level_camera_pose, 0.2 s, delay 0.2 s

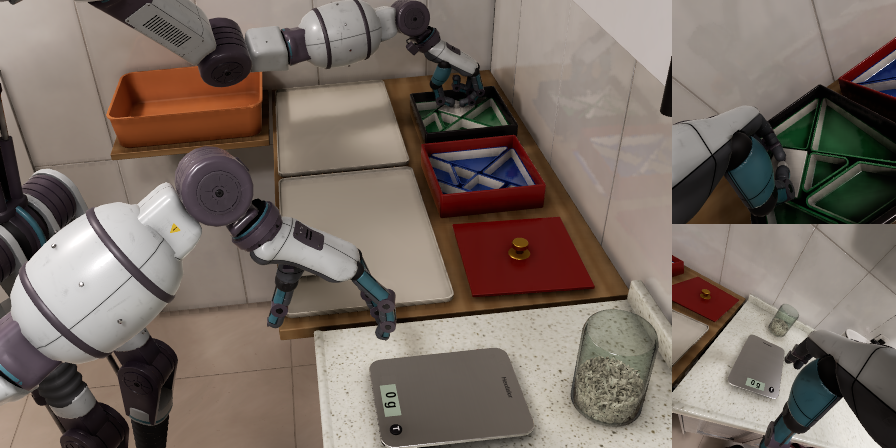R -50 661 716, 0 100 0, 99 0 -10, 119, tips 21 -14 152, 30 130 154, 6 130 154. L 249 822 1630, 1 100 -3, -100 1 1, 2, tips 24 -41 133, 27 -71 135, 9 -56 79. Base. Camera 864, -4 58 81, 100 6 0
R487665429500600500599500490119t500500500i500500500m500500500 L562706657501600497400501501002t500500500i500500500m500500500 B500500500

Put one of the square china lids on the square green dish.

R488665429500600500599500490119 L562707658501600497400501501005t500502500i500499500
